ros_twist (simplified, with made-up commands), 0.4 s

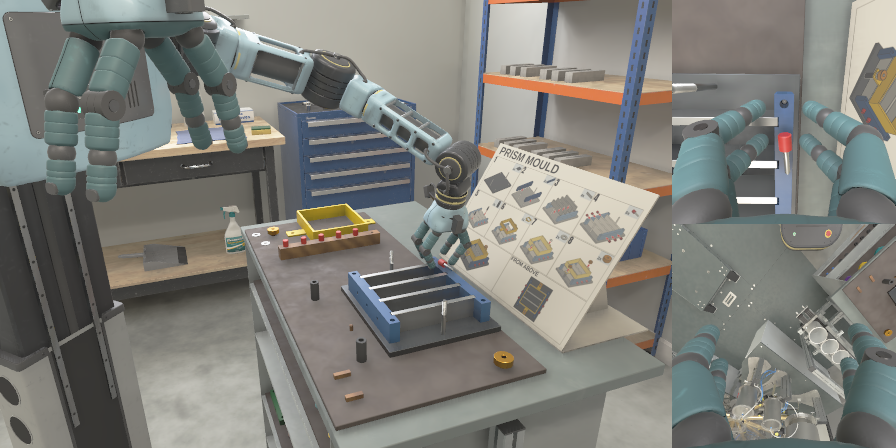R 429 -195 456, 0 0 -100, 0 100 0, 112, tips 19 -66 131, 19 66 131, -19 66 131, -19 -66 131. L 443 498 77, -18 17 -97, 70 72 -1, 32, tips 18 24 131, 19 -24 131, -19 -23 131, -19 24 131. Base. Camera 709 -457 539, -44 82 -37, 89 46 -3

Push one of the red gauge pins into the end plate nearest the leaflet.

right_twist: {linear: {x: 0.000, y: 0.000, z: 0.000}, angular: {x: 0.00, y: 0.00, z: 0.00}}
right_gripper: {position: 0.112}
right_thumb: {thumb_x: 0.000, thumb_y: 0.000, thumb_z: 0.000}
right_index: {index_x: 0.000, index_y: 0.000, index_z: 0.000}
right_middle: {middle_x: 0.000, middle_y: 0.000, middle_z: 0.000}
right_ring: {ring_x: 0.000, ring_y: 0.000, ring_z: 0.000}
left_twist: {linear: {x: 0.000, y: -0.001, z: 0.004}, angular: {x: 0.06, y: 0.06, z: 0.00}}
left_gripper: {position: 0.032}
left_thumb: {thumb_x: 0.000, thumb_y: 0.000, thumb_z: 0.000}
left_index: {index_x: 0.000, index_y: 0.000, index_z: 0.000}
left_middle: {middle_x: 0.000, middle_y: 0.000, middle_z: 0.000}
left_ring: {ring_x: 0.000, ring_y: 0.000, ring_z: 0.000}
cmd_vel: {linear: {x: 0.000, y: 0.000}, angular: {z: 0.000}}
